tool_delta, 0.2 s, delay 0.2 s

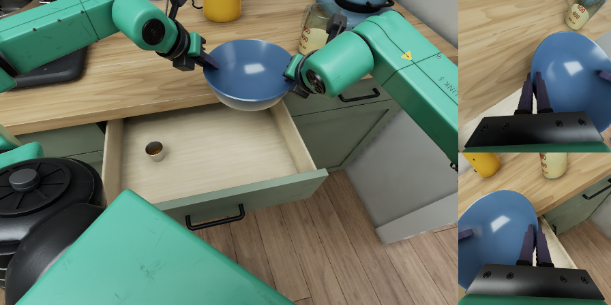R 148 355 431, 0 69 73, 90 32 -31, 5. L -42 361 490, 43 74 52, 90 -32 -29, 5. Camera 1364, 0 84 54, 100 0 0

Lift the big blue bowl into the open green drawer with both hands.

R451529465508496492497 L426515473504502493495
